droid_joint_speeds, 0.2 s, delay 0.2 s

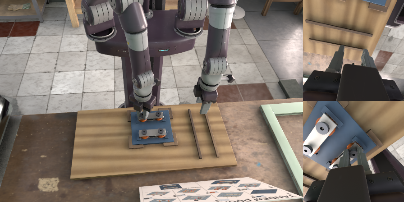R joints -28 29 41 98 -1 13 63, 355 -33 61, 0 0 -100, -56 -83 0, 21. L joints 2 16 35 106 -1 22 -89, 386 202 139, 0 1 -100, -100 -3 0, 45. Torso joints 774. Base. Camera 938 -75 899, -61 8 -79, 10 100 3

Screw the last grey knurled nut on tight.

[0.01, 0.00, 0.00, 0.00, 0.01, 0.00, 0.36, 0.87, 0.00, 0.00, 0.00, 0.00, 0.00, 0.00, 0.00, 0.52, 0.000, 0.000, 0.000, 0.00]
